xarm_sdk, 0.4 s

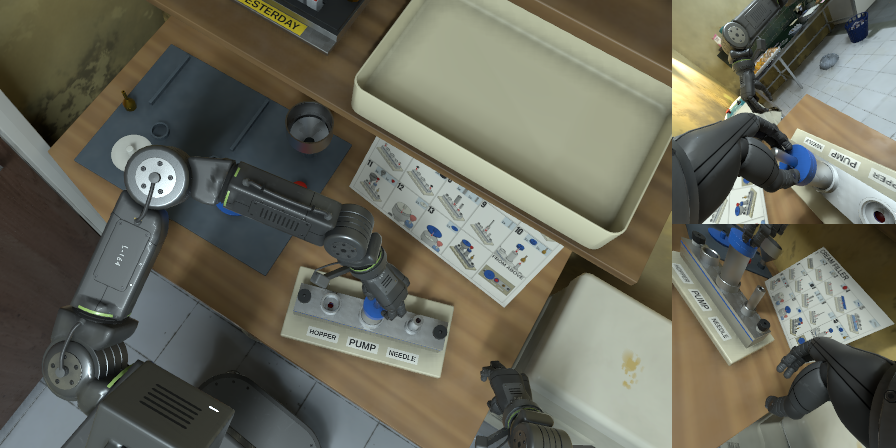R 451 -337 128, 0 0 -100, 77 64 0, 33, tips 13 17 104, 20 62 105, 5 62 105, -8 34 55, -18 32 50. L 442 -88 187, 0 1 -100, 4 100 1, 24, tips 12 -21 104, 20 -57 105, 6 -57 105, -9 -34 56, -17 -33 50. Base. Camera 182 -125 1251, 29 17 -94, 60 -79 5
right.set_servo_cartesian([450.9, -337.3, 127.5, 179.8, -0.1, 129.8])
right.set_gripper_position(345)
right.move_thumb(13.0, 16.5, 104.2)
right.move_index(19.7, 61.6, 105.2)
right.move_middle(5.2, 62.0, 105.3)
right.move_ring(-8.0, 34.0, 55.2)
right.move_little(-17.6, 32.5, 49.7)
left.set_servo_cartesian([442.3, -87.9, 186.8, 179.6, -0.3, 177.5])
left.set_gripper_position(249)
left.move_thumb(11.7, -21.0, 104.4)
left.move_index(19.6, -57.0, 105.0)
left.move_middle(5.7, -57.3, 104.8)
left.move_ring(-8.6, -33.6, 55.6)
left.move_little(-17.4, -32.7, 50.1)
base.move(0.0, 0.0, 0.0)

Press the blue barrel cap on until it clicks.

right.set_servo_cartesian([453.6, -338.3, 126.4, 179.9, -0.2, 129.8])
right.set_gripper_position(347)
right.move_thumb(13.7, 16.0, 104.1)
right.move_index(19.9, 61.9, 105.2)
right.move_middle(5.6, 61.5, 104.8)
right.move_ring(-8.0, 34.0, 54.7)
right.move_little(-17.4, 32.4, 49.7)
left.set_servo_cartesian([443.4, -87.6, 200.6, 179.6, -0.6, 177.3])
left.set_gripper_position(275)
left.move_thumb(14.4, -21.7, 105.1)
left.move_index(20.6, -60.1, 106.0)
left.move_middle(4.7, -59.4, 106.8)
left.move_ring(-8.8, -33.6, 55.4)
left.move_little(-17.0, -32.8, 50.2)
